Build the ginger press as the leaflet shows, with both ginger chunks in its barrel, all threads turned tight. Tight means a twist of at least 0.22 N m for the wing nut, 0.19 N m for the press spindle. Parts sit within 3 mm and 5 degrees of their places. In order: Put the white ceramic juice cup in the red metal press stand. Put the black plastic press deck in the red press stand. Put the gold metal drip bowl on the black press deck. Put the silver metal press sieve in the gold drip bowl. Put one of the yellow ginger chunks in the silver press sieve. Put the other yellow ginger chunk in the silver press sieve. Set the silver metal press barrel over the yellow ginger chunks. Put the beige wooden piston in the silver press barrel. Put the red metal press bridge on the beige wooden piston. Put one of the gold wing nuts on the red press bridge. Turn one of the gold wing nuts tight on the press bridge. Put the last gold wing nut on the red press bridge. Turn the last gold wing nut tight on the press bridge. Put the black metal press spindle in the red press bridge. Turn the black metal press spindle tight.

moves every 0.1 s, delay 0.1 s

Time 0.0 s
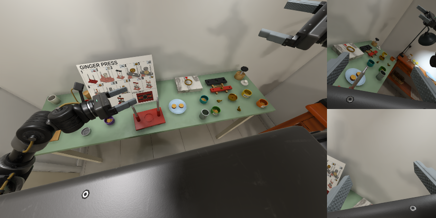C559 R589538359436507576568459561110e648584276 L468586319584507554553465423110e367611246

hold
B505500504
B518500514
B533501527
R496503508 L497503506 B545501537
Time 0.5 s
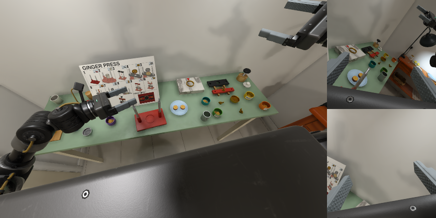C558 R589537359436506576568459561110e648585275 L468585319584507554553466422110e367611248

B551502540
B551502539
B542501533
B528501521
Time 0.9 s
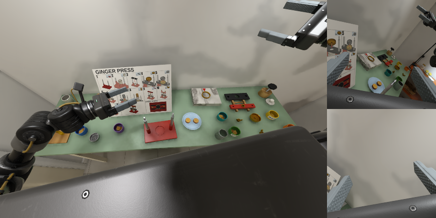C559 R589538359436507576568460561110e650584270 L468586318584507554553465423110e369610243

B512500510
R503498493
R503498494
L501499499
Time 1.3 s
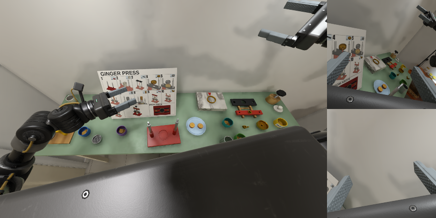C559 R589538359436507576568459561110e648584276 L468586319584507554553465422110e367610246

hold
hold
hold
hold
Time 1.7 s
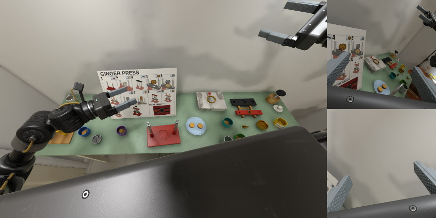C559 R589538359436507576568459561110e649584275 L468586319584507554553465423110e368610245

hold
L499502501500500501500
L498506502499500503500
L495511502497501506500e490486505
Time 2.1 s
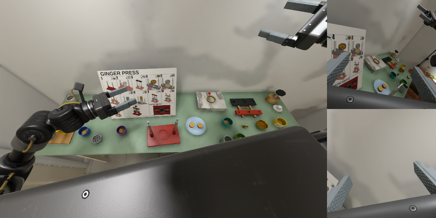C559 R589538359436507576568459561110e648584276 L468587319584508554553466423110e367610246

L492515502496501509500e484477507
L486521503495500512500e481471506
L479525505494499515500e479466506
L469527507492497517500e477460504
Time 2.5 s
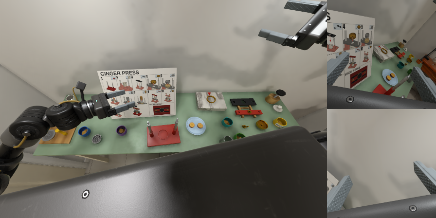C559 R589538359436507576568459561110e648584276 L463594320582524553558469425110e362602248

L459529508491495519500e476455501
L447529508490493520500e476451496
L437526506490490520500e478450490
L427521504490486519500e480450483
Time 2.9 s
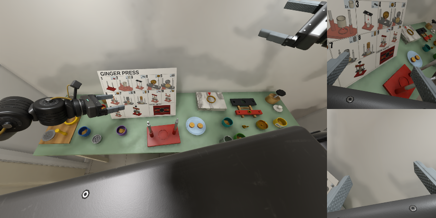C559 R589538359436507576568459561110e648584276 L444606323566552554571477434110e352584248

L420516501490484518500e483453478
L416512496490482516500e486457473
L414507491491480514500e490463469
L417503485492479512500e492470465
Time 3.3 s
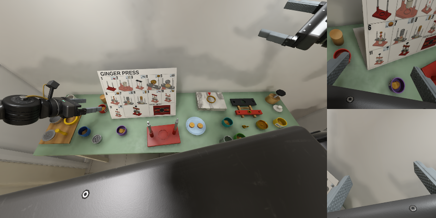C559 R589538359436507576568459561110e648584276 L409613323537573557589489457110e344563238

L423501480492479510500e494476466
L432501477493481507500e498482469
L441500476495482505500e498486470
L453501477496484504500e501492473
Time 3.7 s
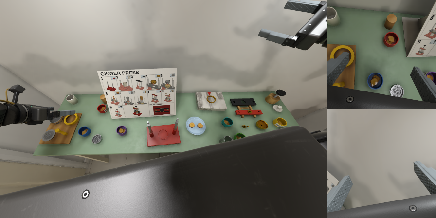C559 R589538359436507576568459561110e648585276 L378613314511582556599497485110e342553223

L463501480497487502500e501496479
L474501484497491501500e501498485
L484500490498494501500e501499491
L493501495e500499496
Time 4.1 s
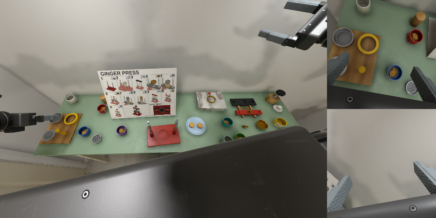C559 R589538359436507576568459561110e648584276 L363614306499585553600500503110e342550213

hold
L500500500
hold
hold
L493509520501495500464
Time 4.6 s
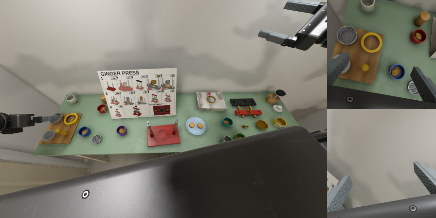C559 R589538359436507576568459561110e648585276 L362614305498585553600500504110e342550212

L486518539502490500500
Re500500501 L483523547501489500500e499505545
L482523548501489501500e500503546
L481520548502489501500e504508545
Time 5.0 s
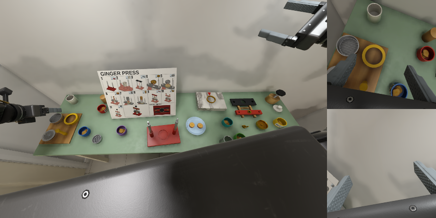C559 R589538359436507576568459561110e648584276 L357621320491584553599500517079e342552224

L482521546502488501500e506511545
L483522545502488501500e509512545
L483522546502489501500e512513545
L482522547502489501500e515512546
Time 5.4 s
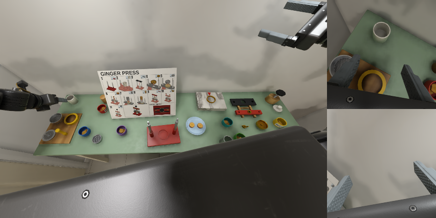C559 R589538359436507576568459561110e648585276 L349631341481583553594500533074e344556244

L482521547502489502500
L483521546503488502500
L484520542502489501500
L490512526501493501500
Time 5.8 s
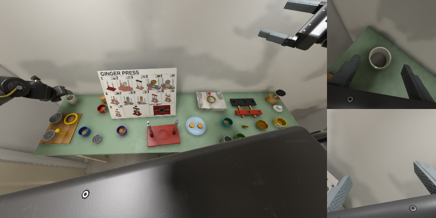C559 R589538359436507576568459561110e648585276 L341640360472581551587500548074e352562264

L496504510
hold
L500499498501500500500
hold
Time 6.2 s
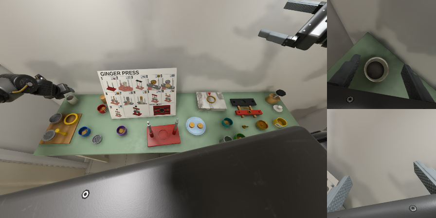C559 R589538359436507576568459561110e648585276 L339642365469581551585500552074e356564271

hold
hold
hold
L499514499
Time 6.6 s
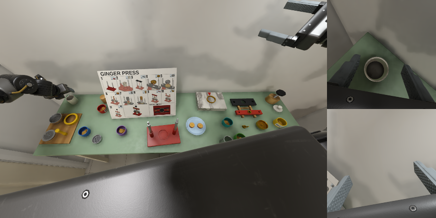C559 R589538359436507576568459561110e648585276 L339642365469580551585500552074e356565271

L497528497
L497533498
L499529499
L501520500
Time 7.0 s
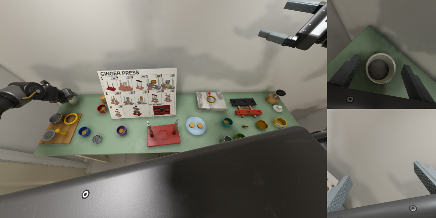C559 R589538359436507576568459561110e648585276 L339653364469581551585500552074e358570272

L501510500
hold
hold
L499500500
hold
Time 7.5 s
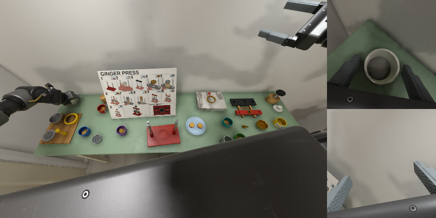C559 R589538359436507576568459561110e648585276 L339657364469580551586500552074e359573273

L500500500500500500466
hold
hold
hold
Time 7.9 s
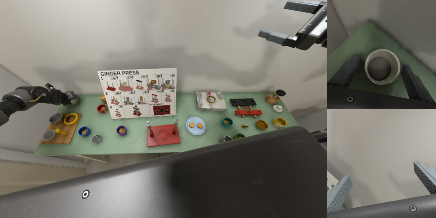C559 R589538359436507576568459561110e648585276 L339657364469580551585500552072e359573273

hold
hold
L500497500
L500484499
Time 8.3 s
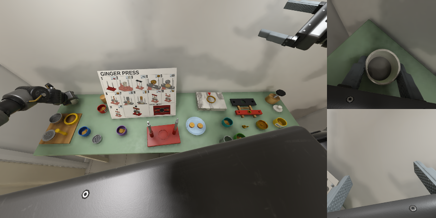C559 R589538359436507576568459561110e648585276 L339657364469580551586500552051e359573273

L500469496
L500462485
L501464473
L500470460
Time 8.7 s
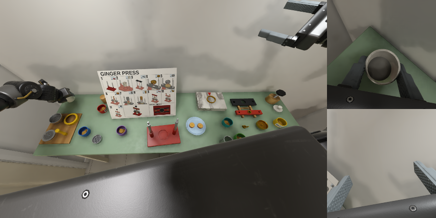C559 R589538359436507576568459561110e648585276 L339647361469580551585500552051e355567268

L500476452
L500478449e482483454
L501478449e485481454
L502478449e488486452
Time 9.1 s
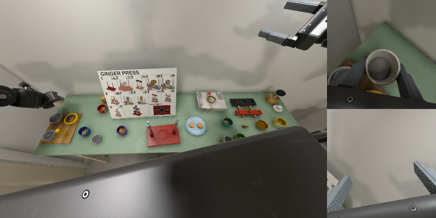C559 R589538359436507576568459561110e648585276 L339634340469580551585500552051e345557244

L501479452e491488454
L500487469499500500500e495493471
L500496489
hold
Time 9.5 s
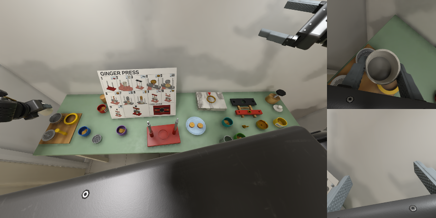C559 R589538359436507576568459561110e648585277 L340626325469580551585500552051e342554232

hold
hold
hold
hold
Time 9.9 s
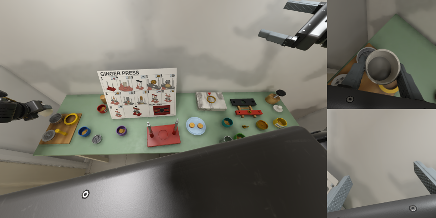C559 R589538359436507576568459561110e648585276 L340627324469581551585500552051e342554231

L500499499
hold
hold
hold
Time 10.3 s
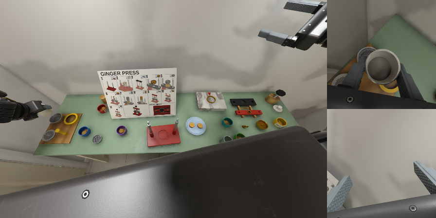C559 R589538359436507576568459561110e648585276 L340627324469580551585500552051e342554231

hold
B498500504
B495500512
B491500521
R499499498 L499499497 B487500529
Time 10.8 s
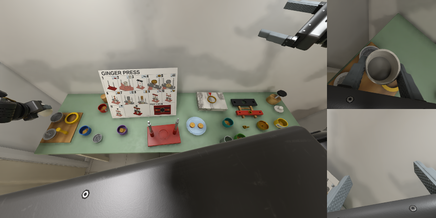C559 R589538359436507576568459561110e648585275 L340627324469581550585500552051e342554231

B483499537
R499499499 B479499544
B476499551
L500499499 B473499556
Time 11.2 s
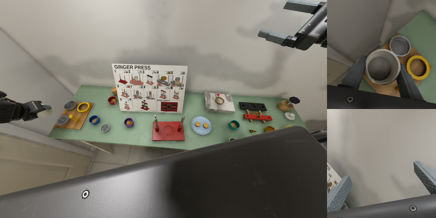C559 R589538359436507576568459561110e648585276 L339627323469581550585500552051e342554231

L500499499 B470498564
R500500499 L500499498 B468498570
B466498573
B464498576
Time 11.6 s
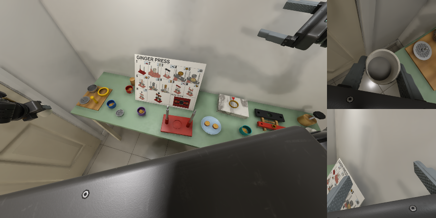C559 R589538359436507576568459561110e648585276 L339627323469581551585500552051e342554231

B463497580
R501500499 B463497582
R500500500 L500499499 B462497583
B462497582
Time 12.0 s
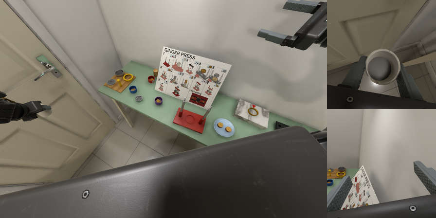C559 R589538359436507576568459561110e648585276 L339627323469580551585500552051e342554231

B462497581
L501499500 B463497579
B465497576
B466497573
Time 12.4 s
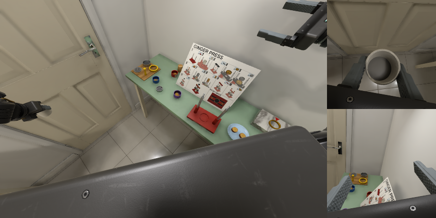C559 R589538359436507576568459561110e649584276 L339627323469580551585500552051e342554231

B468498568
B470498563
L501499501 B473498558
B476498552
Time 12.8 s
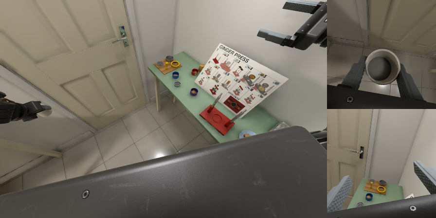C559 R589538359436507576568459561110e648584276 L339627323469580551585500552051e342554231

B480498544
R502501501 L501500501 B483499536
R502501501 B487499528
L501500501 B491499521
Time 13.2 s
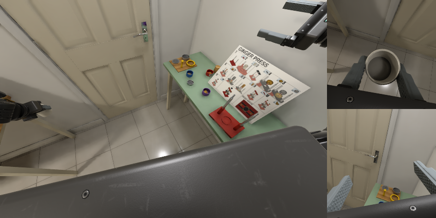C559 R589538359436507576568459561110e648585276 L339626324469580551585500552051e342554231

R501500500 L501500502 B495499514
B498499506
B500499495
B500499484
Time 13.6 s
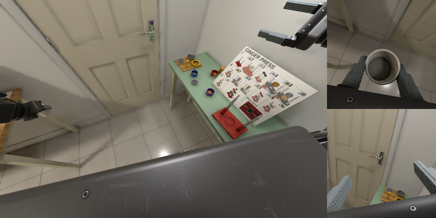C559 R589538359436507576568459561110e648585276 L340627324469580551585500552051e342554232

B500499472
R503500498 L502499501 B500499461
B500499450
B500499442
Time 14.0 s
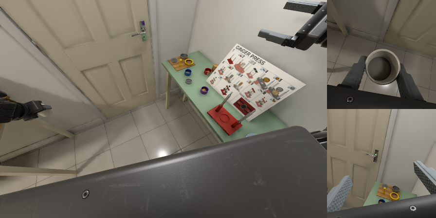C559 R589538359436507576568459561110e648585276 L340627324469580551585500552051e342554232

R501500500 L501499501 B500499434
B500499429
B500499424
R501500499 L501499500 B499499422
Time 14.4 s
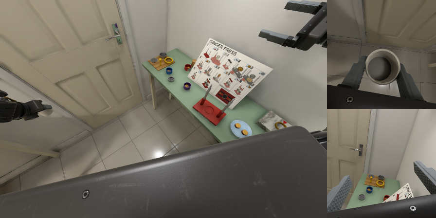C559 R590538358436507576568459561110e648585276 L340627324469581551585500552051e342554232

B499499421
B499499421
B499499423
B499499428
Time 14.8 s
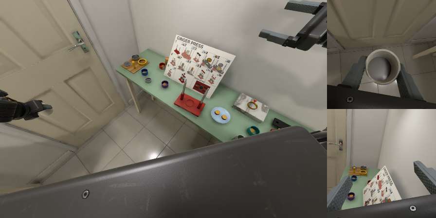C559 R590538358436507576568459561110e648585276 L340626325469580551585500552051e342554232

B499499432
B499499439
L499500499 B499499448
R499499500 B499499457
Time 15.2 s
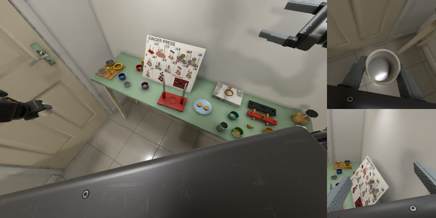C559 R590538358436507576568459561110e648585276 L340626324469581550585500552051e342554232

B499499467
L499500499 B500499478
R499500500 L499500498 B500499489
R498500501 L499500498
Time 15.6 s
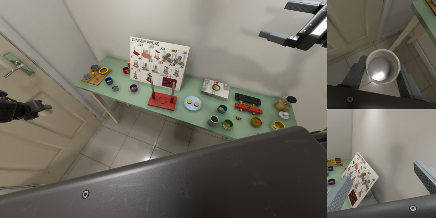C559 R589538358436507576568459561110e648585276 L340626324469580551585500552051e342554232

hold
hold
hold
hold
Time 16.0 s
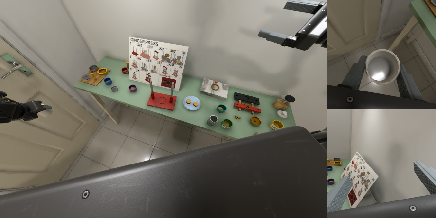C559 R589538359436507576568459561110e648585276 L340627324469580551585500552051e342554232

hold
hold
hold
L523503504500503500500 B500500500
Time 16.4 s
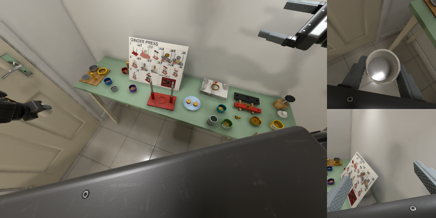C559 R589538359436507576568459561110e648585276 L340627324469580551585500552051e342554231

L547506509500507500500
L557507511500508500500
L556506511500508500500
L556506510500508500500
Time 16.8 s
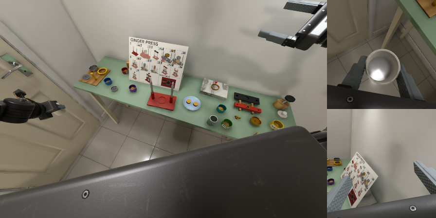C559 R589538359436507576568459561110e648585276 L358629327474580553590500544051e343556238

L555507510500508500500e510505537
L555508510500508500500e512504540
L555507510500508500500
L556507510500509500500
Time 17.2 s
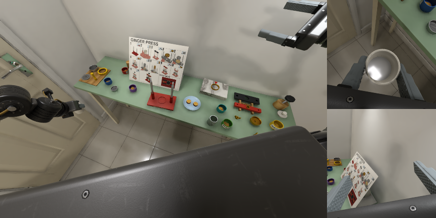C559 R589538359436507576568459561110e648585276 L385632333481580557595500531051e349560258

L555507510499508500500
L556507510499508500500
L556507510500508500500e530506546
L556507510500508499500e533504543
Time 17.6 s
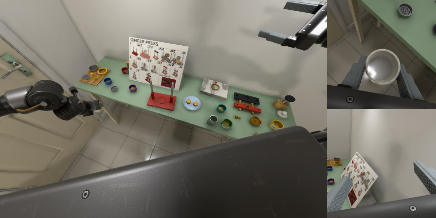C559 R589538359436507576568459561110e648585276 L406635336487581558598501521051e357562273

L556506510500508500500e536505543
L555506509500508500500e540497542
L555507509500508500500e542497539
L555507510500508500500e541502534
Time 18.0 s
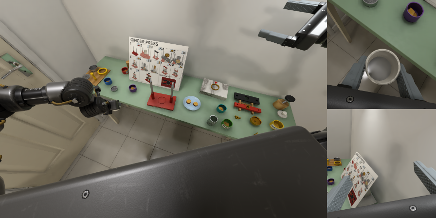C559 R589538359436507576568459561110e648585276 L430638341494580559600500509051e373563292

L555507509500509500500e543508527
L556506509500509500500e543509524
L556506509500508499500e544509520
L556507509500508499500e543509517
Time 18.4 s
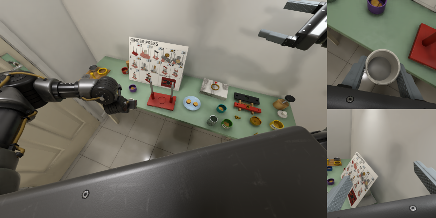C559 R589538359436507576568459561110e648585276 L454641345502581559600501496051e391566304

L555507509500508500500e541510515
L555506509501508500500e542508513
L555506509501508499500
L554506509500508499500
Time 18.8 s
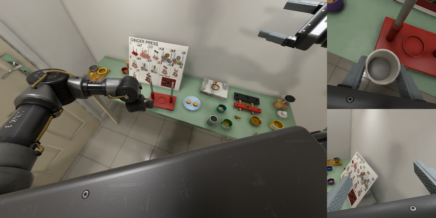C559 R589538359436507576568459561110e648585276 L481645350510580559599500483051e414570312

L551506508500508500500
L532503505
hold
L499499500500501499500
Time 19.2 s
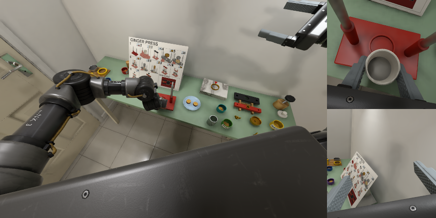C559 R589538359436507576568459561110e648585276 L495647352513581558597501476051e425572314

hold
hold
hold
hold
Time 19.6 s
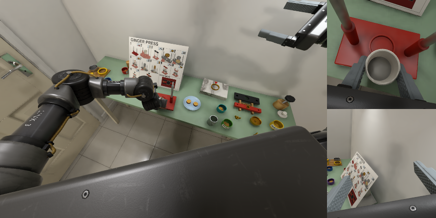C559 R589538359436507576568459561110e648585276 L495647352515581557597500476051e425572314

L500500501
hold
hold
hold
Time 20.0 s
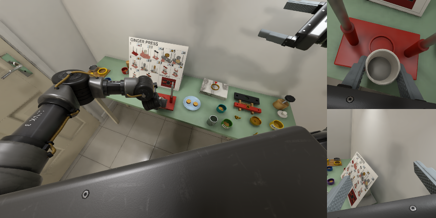C559 R589538359436507576568459561110e648585276 L495647353515581557597500476051e425572314

hold
L504500516
L507500531
L507501530
L505502520501500500500
